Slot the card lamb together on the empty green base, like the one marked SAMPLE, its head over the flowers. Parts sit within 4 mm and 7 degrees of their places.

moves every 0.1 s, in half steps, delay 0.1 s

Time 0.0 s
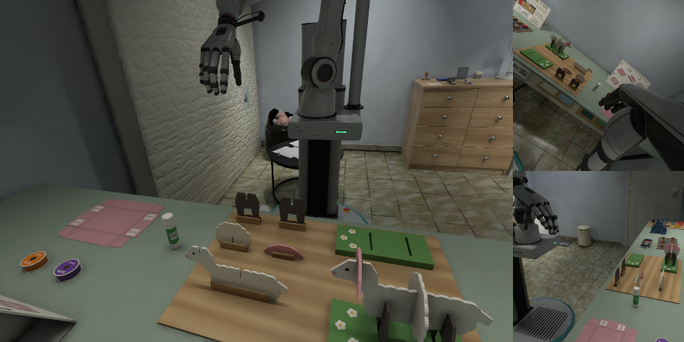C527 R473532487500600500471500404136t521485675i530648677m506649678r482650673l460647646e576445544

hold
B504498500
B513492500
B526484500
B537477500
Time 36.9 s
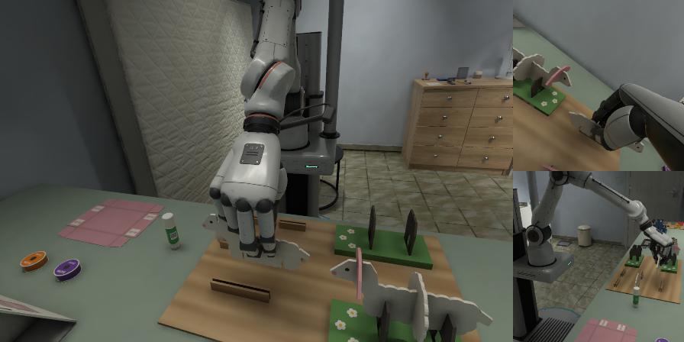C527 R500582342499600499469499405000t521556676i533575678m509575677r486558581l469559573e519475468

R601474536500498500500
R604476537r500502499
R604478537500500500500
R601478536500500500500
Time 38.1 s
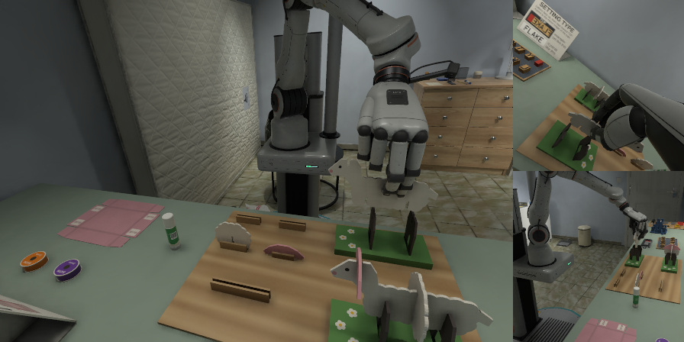C527 R563569362496600495472494404000t521556676i533575678m509575677r486561579l469560572e534467489

R516516506
R503510503
hold
hold
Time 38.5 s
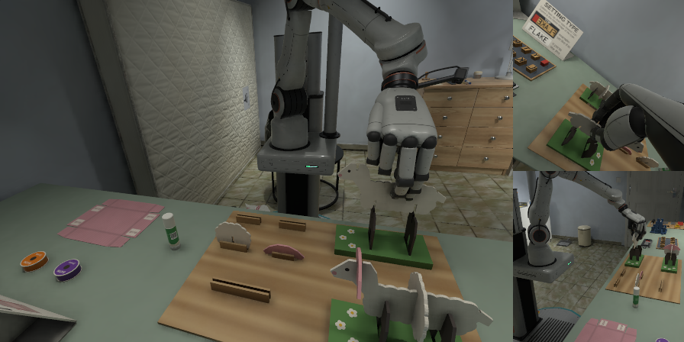C527 R567572363497600495471495404000t521556676i533575678m509575677r486561579l469560572e536468488

hold
R498500501
R500504500
R500508500
R500510500
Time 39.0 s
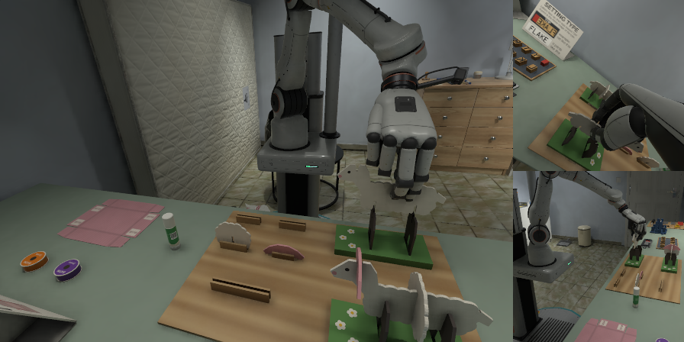C527 R567573363497600495471495404000t521556676i533575678m509575677r486561579l469560572e536468487

R498510501
R498510501
R499508503498502501500
R499508503
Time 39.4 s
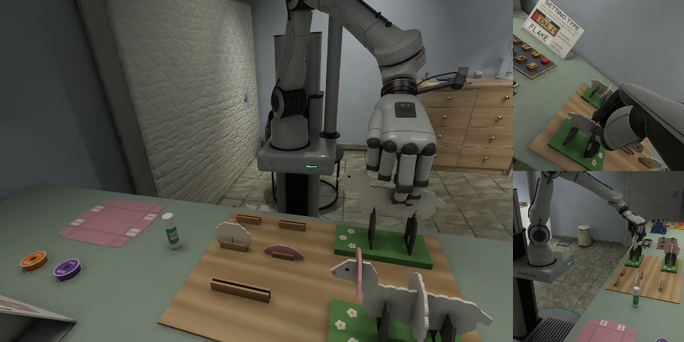C527 R567576363497600496471495404000t521556676i533575678m509575677r486561579l469560572e537468486

R499508503
R498510501
R498510501
R498508501
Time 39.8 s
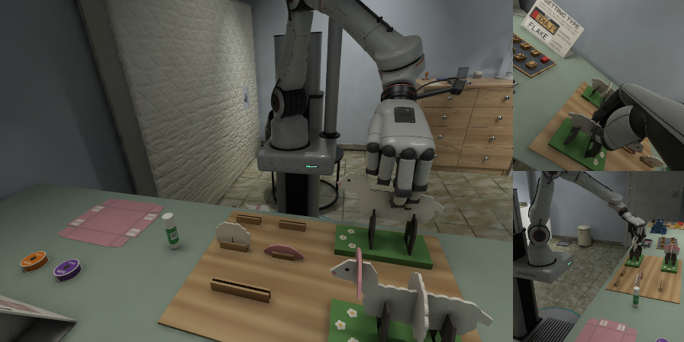C527 R567578363497600495471494405000t521556676i533575678m509575677r486561579l469560572e537469485

R499508503
R499510503
R499510503
R496510502
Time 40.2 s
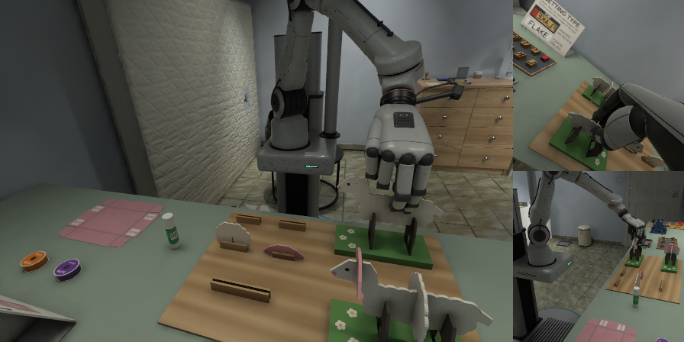C527 R567580363497600495471494405000t521556676i533575678m509575677r486561579l469560572e538469484

R496508502
R499508503
R499508503
R499510503
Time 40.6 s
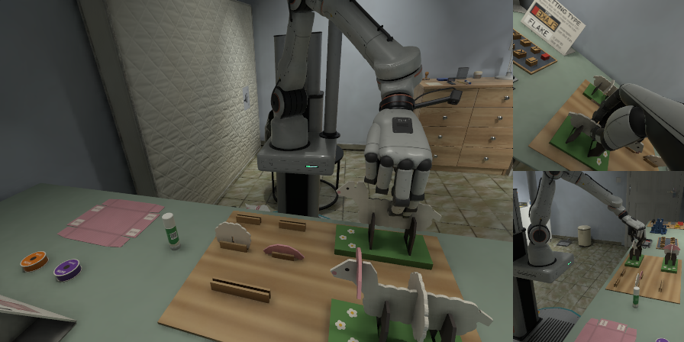C527 R567583363497600495471494405000t521556676i533575678m509575677r486561579l469560572e538469483

R498506501
R498502501
hold
hold
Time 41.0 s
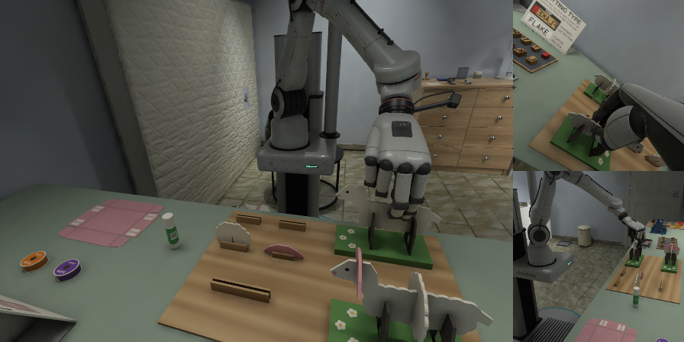C527 R567584363497600495471494405000t521556676i533575678m509575677r486561579l469560572e538470482

R499498503t501512496i499494498m499494497
Rt500499500i500499500m500499500
Ri500501500m500501500
Rt500499500i500502500m500502500
Rt500499500i500502500m500502500
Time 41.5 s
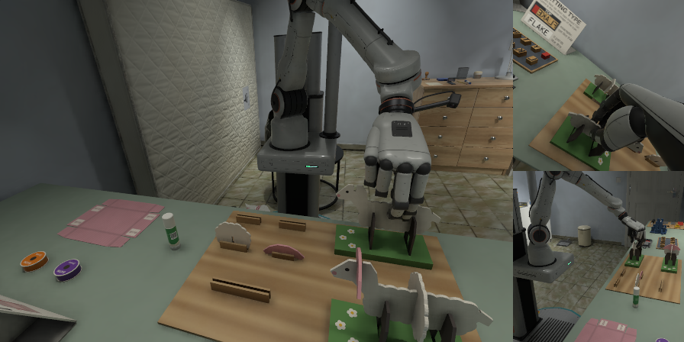C527 R567584363497600495471494405002t521553676i533576678m509577678r486561579l469560572e538470482

Rt500498500i500503500m500503500
Rt500491500i500510500m500510500r500498505l501498505
Rt500491500i500510500m500510500l500498504
R498494501t500494500r500497509l501497508
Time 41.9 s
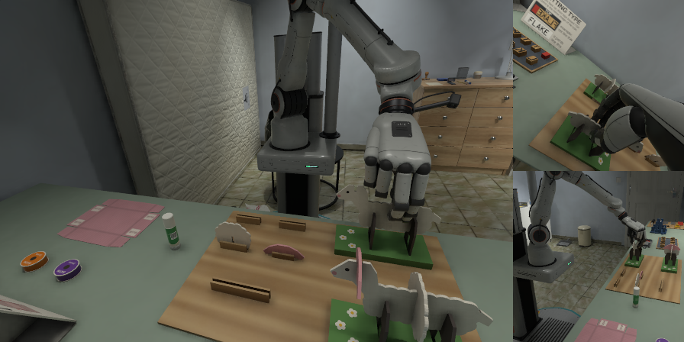C527 R567584363497600495471494405015t521548676i533584678m509584678r486560582l469558575e538470482

R498482501r500499506l500499505
R498466501m500501500r500500505l500500504
R495442502r500500503l501500502
R483426501501500497500r500500503l501500502
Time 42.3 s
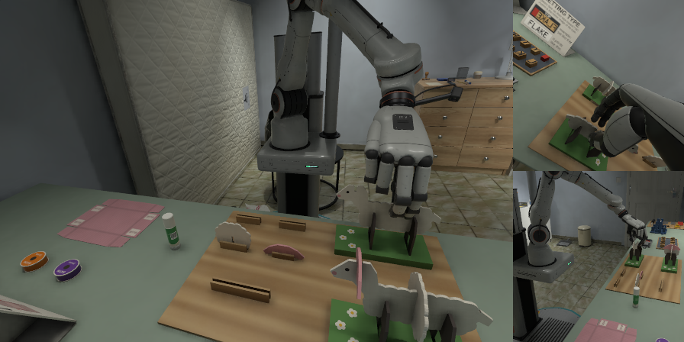C527 R567580363497600495471494405023t521544676i533588678m509588678r486558590l469557581e538469484

R460426498l501500502
R435442496500500496500r500499502l500500502
R411470496500500496500l500499502
R395492494500500496500r500499501
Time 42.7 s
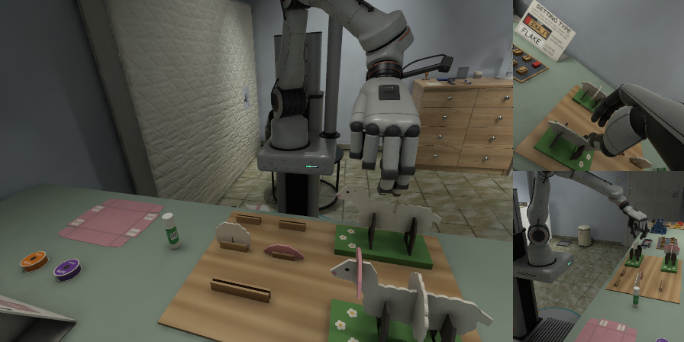C527 R557566362499600495471495405023t521544676i533588678m509589678r486558593l469556584e533467491

R388508495502500495500
R389516497500500496500l501500500
R389520501500502496500
R388520504500502496500
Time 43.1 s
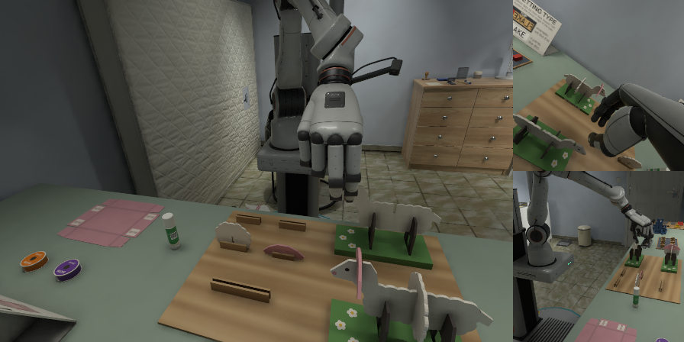C527 R533568361503600496471497404023t521544676i533588678m509589678r486557594l470556584e528466493

R390520509498502496500
R390522514498500496500
R390520518498500496500
R392520522500502496500
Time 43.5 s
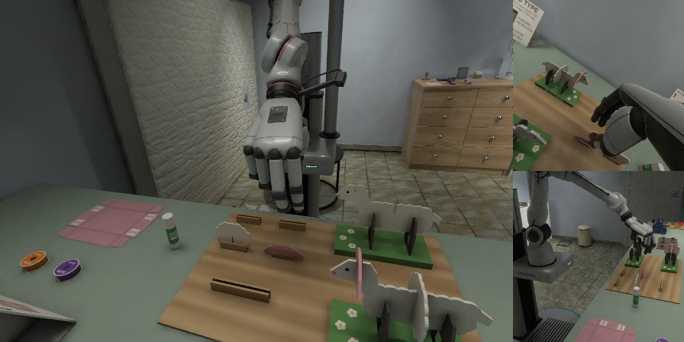C527 R510573363508600496471498404023t521544676i533588678m509589678r486557594l470556584e524466492

R392522528500502496500
R395522529500500496500
R399524530
R406526529499500498500
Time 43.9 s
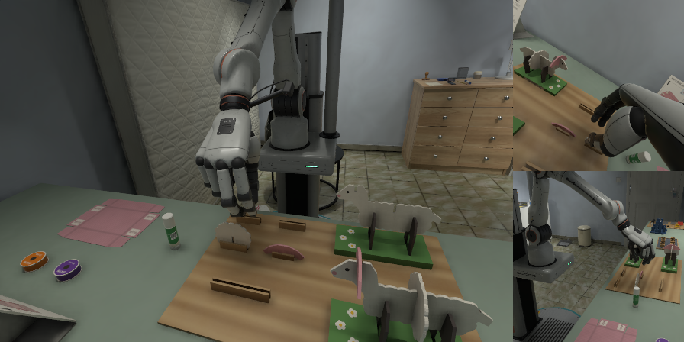C527 R486578368512599496470500405023t521544676i533588678m509589678r486557594l470556584e519467490

R425530524
R445534518500502500500
R469528509
R485520507
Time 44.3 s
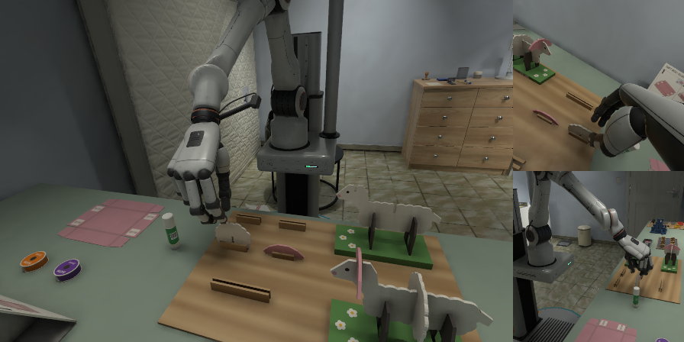C527 R471585373513599496469501405023t521544676i533588678m509589678r486557594l470556584e513469486

R497510503
hold
R501498502500500500500
hold
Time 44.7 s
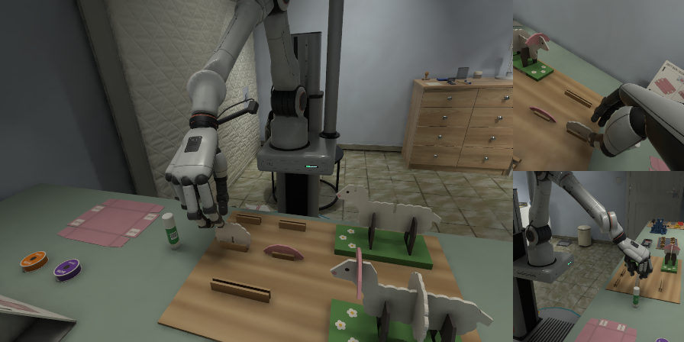C527 R470587373513599496469500405023t521544676i533588678m509589678r486557594l470556584e512469485

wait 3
R500498500
R502498499
hold
R501498502
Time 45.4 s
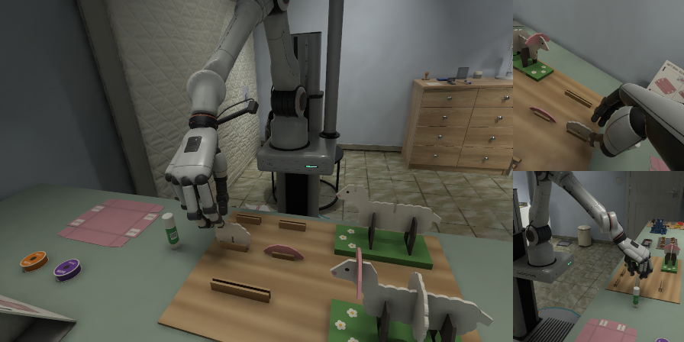C527 R471587373513599496469501405023t521544676i533588678m509589678r486557594l470556584e512469485

hold
hold
R499510503
R499524503t500502501i500497500m500497500
R500538504t500504501i500494500m500495500
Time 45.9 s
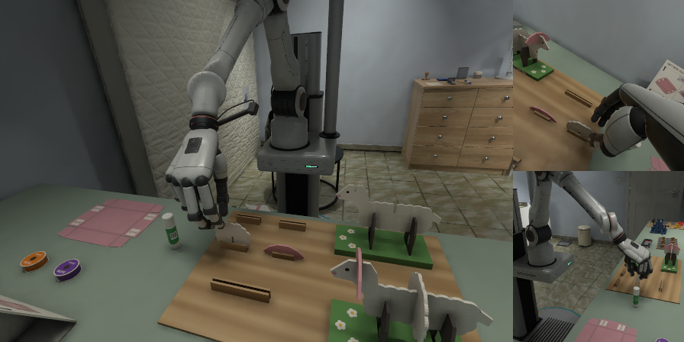C527 R470589373513599496469501405023t521544676i533588678m509589678r486557594l470556584e512469484

R502542504t500505500m500495500
R501534502t500506500i500494500m500495500
R501520502t500506500i500494500m500495500
Rt500505500i500494500m500495500
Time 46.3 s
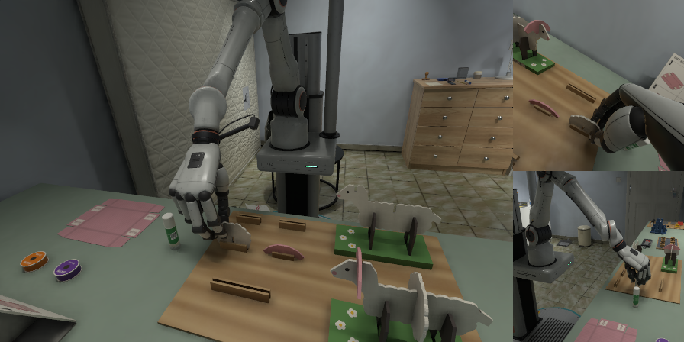C527 R471597373513599497469501405010t521550677i533581679m509582678r486557594l470556584e509471480

Rt500506500i500493500m500495500
Rt500506500m500495500
Rt500502499i500497499m500499500
Rt501512496i498493497m500496498r500500498l500500498
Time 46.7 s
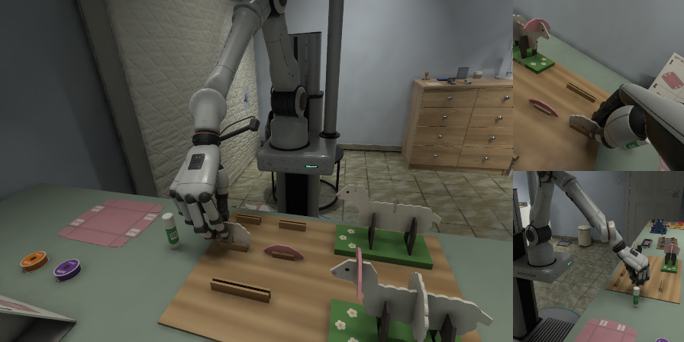C527 R471597373513599496469501405001t521554678i534576679m509577679r486557594l470556584e509471480

Rt502522491i497489495m499492495r500500496l500500496
Rt503528489i496486494m499489494r500500496l501501496
Rt503527489m499489494r500500496l501501496
Rt503527489i497484494m499488494r500500496l501501497
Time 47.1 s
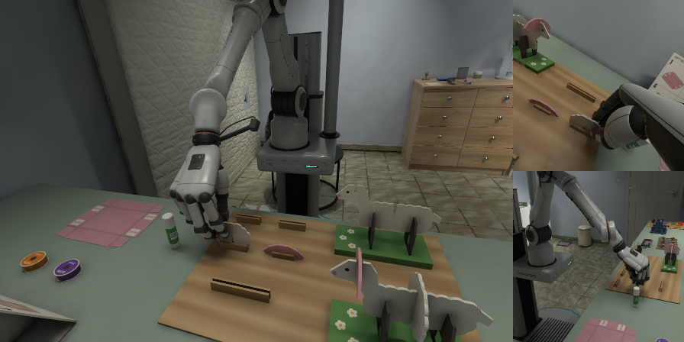C527 R471597373513599496469501405000t521556676i533575679m509576677r486557590l470556580e509471480

R501490502i497484494r500501496l501501497
R501480502r500501496l500501497
R501462502500498500500
R504448500500496500500r499501496l500501497
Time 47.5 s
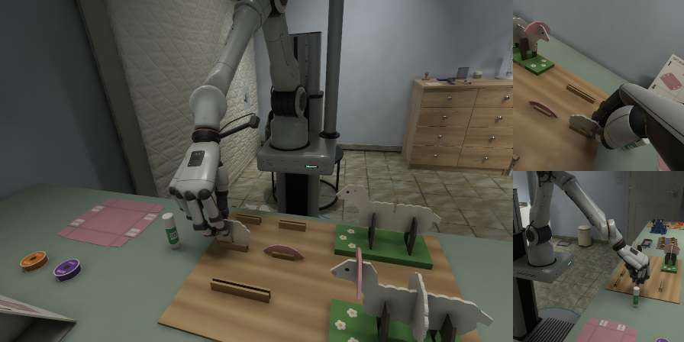C527 R471595373513599496469500405000t521556676i534575679m509576677r486558585l470558576e510471481

R521436497500488500500
R543432494500476500500r499501497l500501497
R568432490500462500500
R586440486499454498500r500502498l500501499
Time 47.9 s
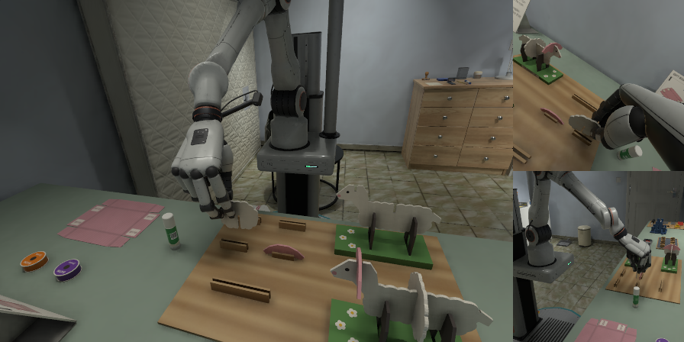C527 R477581372513599497482500402000t521556676i534575679m509576677r486559581l469559573e514469486

R594448484498452496500
R596454484498452496500
R599456482498450496500
R599458482498450496500
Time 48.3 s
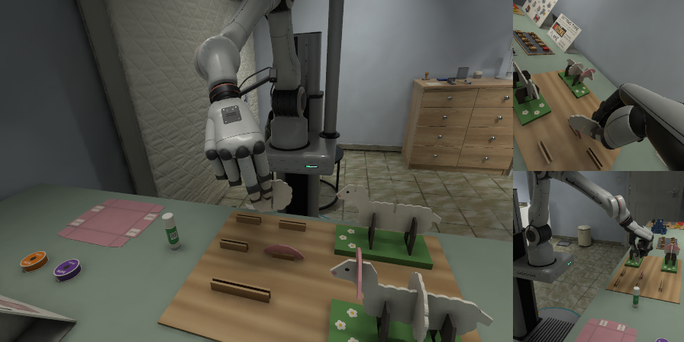C527 R497570368513599501518499402000t521556676i534575679m509576677r486560580l469560572e517468488

R597460483500450496500
R600460484500450496500
R602460483499452494500
R604462482498452495500
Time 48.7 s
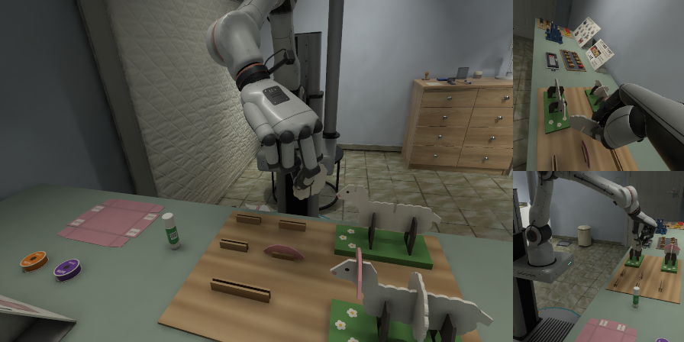C527 R519562365512599506552499415000t521556676i534575679m509576677r486560580l469560572e518469483

R601466481498450496500
R604470482500450496500
R604478482500452496500
R604488482498452496500
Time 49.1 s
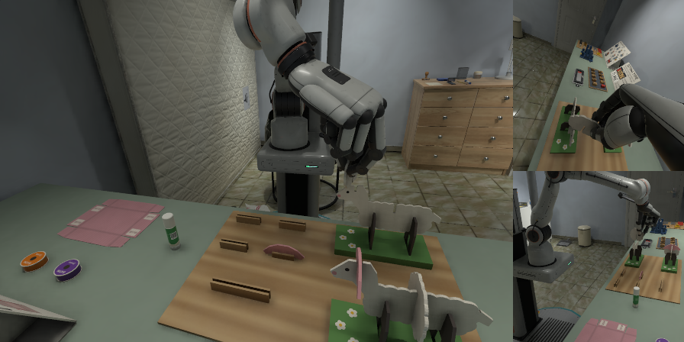C527 R541555361510599510579498439000t521556676i534575679m509576677r486560580l469560572e520473473

R598506485498456496500
R584524487500462496500
R559540491500472496500
R533548496500484496500
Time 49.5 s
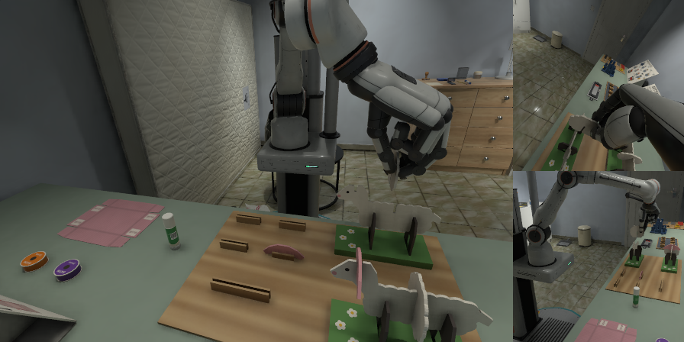C527 R561558357507599512594497467000t521556676i534575679m509576677r486560580l469560572e525480460

R513538501498494496500
R504524500
R501508502
R499502503
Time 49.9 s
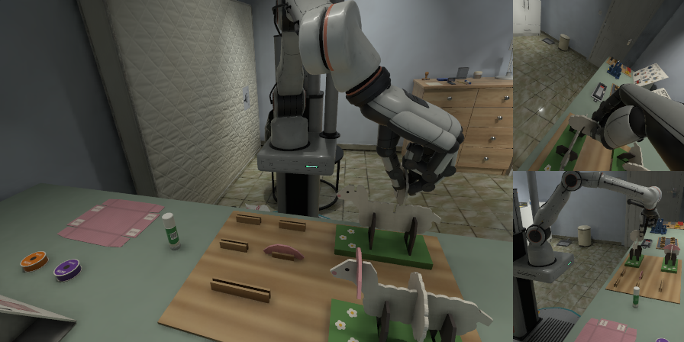C527 R564565357508599512596496471000t521556676i534575679m509576677r486560580l469560572e526483456

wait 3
Rt504527489i495484493m499489494r500501499
R497498503
hold
hold
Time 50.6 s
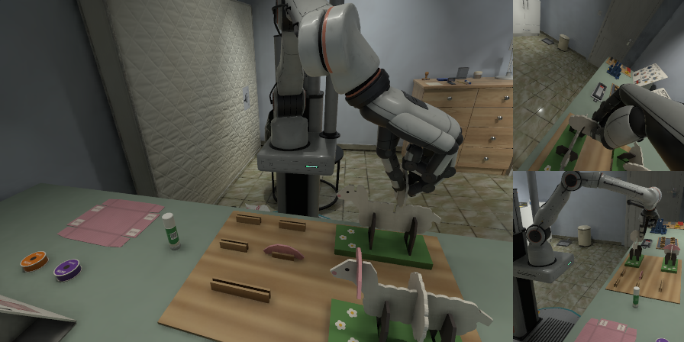C527 R564565357508599512596496471000t521556676i533575679m508576677r486561579l469560572e526483456

hold
R497500503502502499500
R495504504502506499500
R494508507504508498500
R496506506504510498500
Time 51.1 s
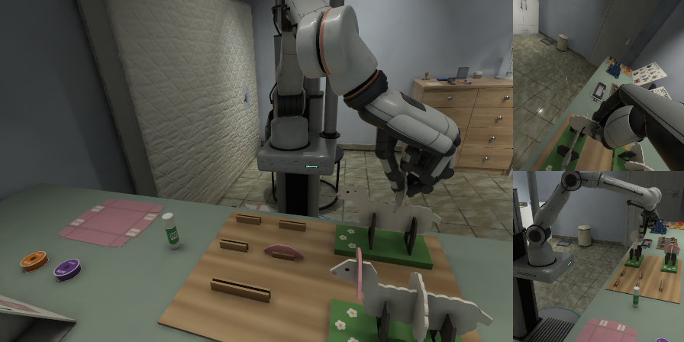C527 R563566357509599513595496469000t521556676i533575679m508576677r486561579l469560572e526483456

R497508503
R499508503
R499510503
R499510503
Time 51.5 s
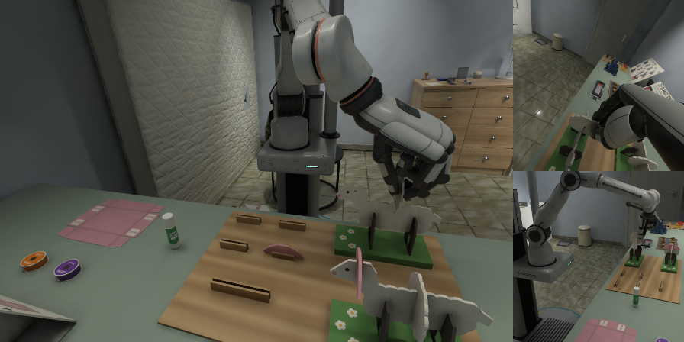C527 R563568357510598514593496465000t521556676i533575679m508576677r486561579l469560572e525482456

R499510503
R499508503
R499508503
R499510503
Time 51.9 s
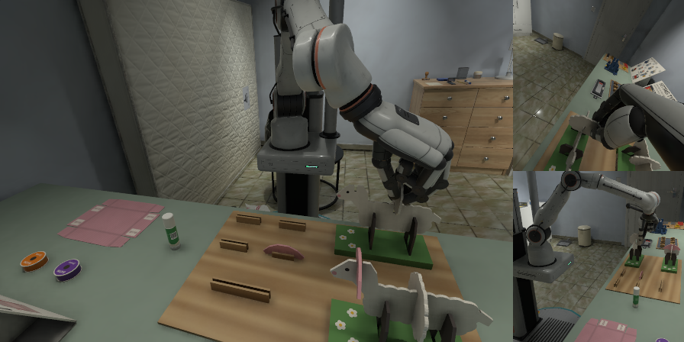C527 R563571357510599514594496465000t521556676i533575679m508576677r486561579l469560572e525483456

R499510503
R499508503
R497508503
R497510503
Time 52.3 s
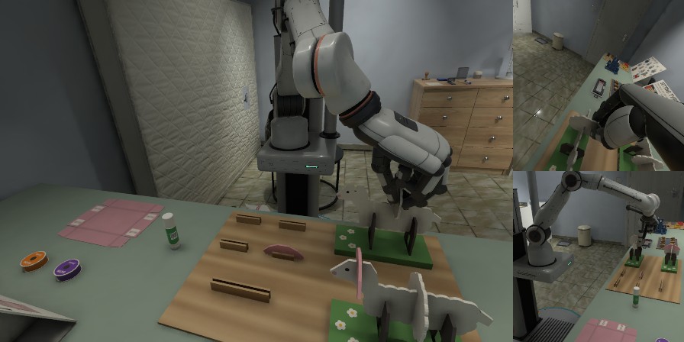C527 R563573358510598514594496465000t521556676i533575679m508576677r486561579l469560572e525483455

R499510503
R499510503
R499508503497500499500
R499508503
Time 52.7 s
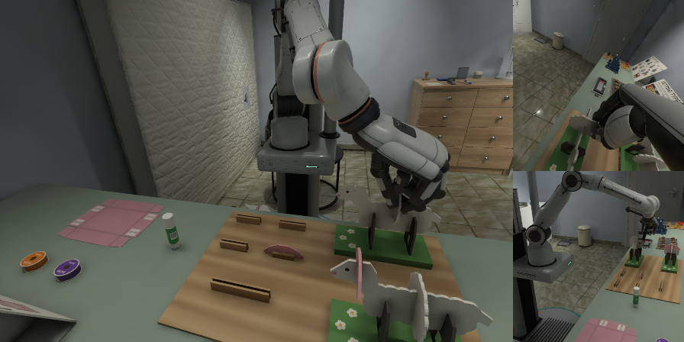C527 R563576358510599514594496465000t521556676i533575679m508576677r486561579l469560572e525483455

R499508503
R499510503
R499510503
R499508503
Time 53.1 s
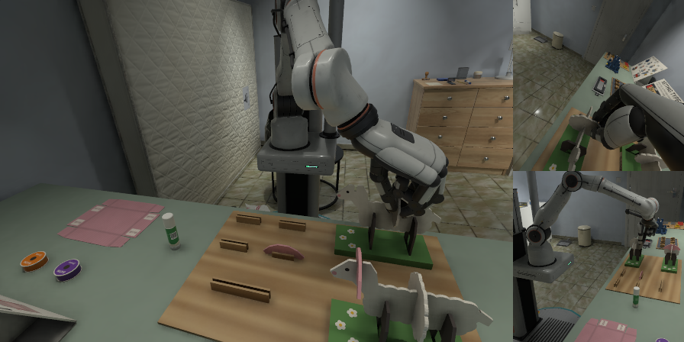C527 R563578358510599513593495465000t521556676i533575679m508576677r486561579l469560572e525484455

R499508503
R499510503
R498510501
R498510501
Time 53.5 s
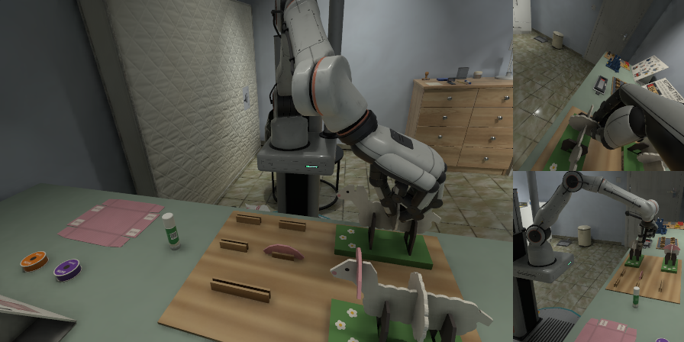C527 R563581358510599513594495465000t521556676i533575679m508576677r486561579l469560572e525484454

R497508503
hold
R499500503
hold
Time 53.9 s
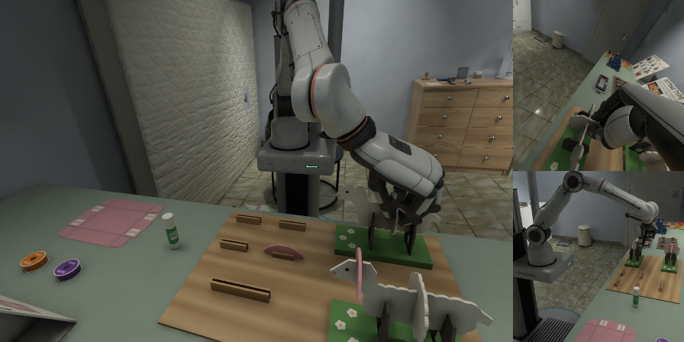C527 R563583358510599513594495465000t521556676i533575678m508576677r486561579l469560572e525485453

hold
R499496503t503522492i498487495m500491496
Rt501508497i499495498m500497498
Rt500499500i500501500m500501500
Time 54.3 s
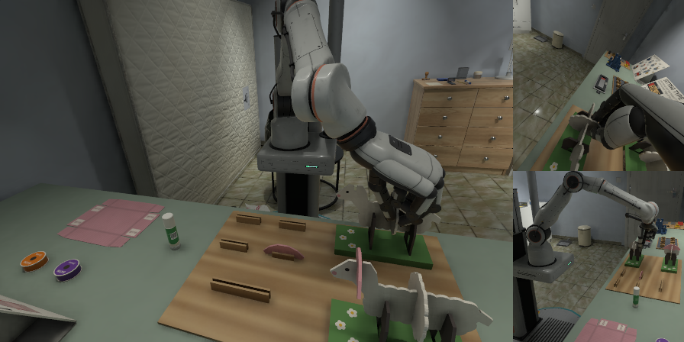C527 R563583358510599513593495465000t521556676i533575679m509576677r486561579l469560572e525485453

R499496503t500499500
Rt500499500i499502500m500502500
Rt500498500i499502500m500502500
Rt500496500i500506500m500505500r500499501l500499501
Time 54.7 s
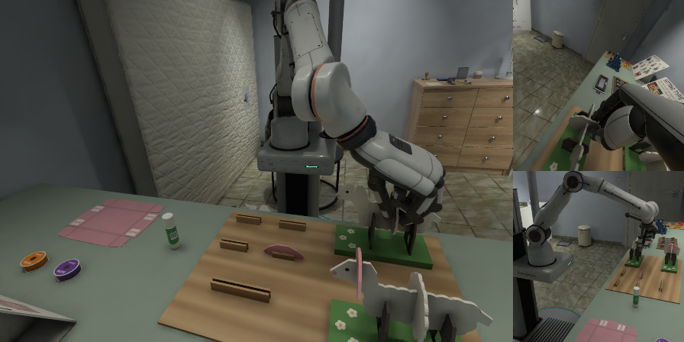C527 R563583358510599513593495465003t520554677i533577679m509578678r486561579l469560572e525484453

Rt501490500i501512500m500510500r500498506l501497504
R499494503t501492500i501510499m500508500r500498505l502496506
R499482503r500498509l501498507
R496468502l500499504
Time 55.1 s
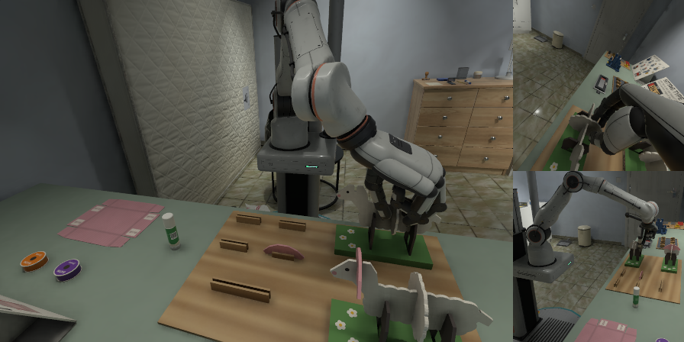C527 R563582358510599513593495465021t521545677i533587678m509587678r486559584l470557576e525484453

R488452503500504500500r500499506
R476450504502512499500l500500502
R453470508503526497500r500500503l501500502
R433496508504538494500l501500502
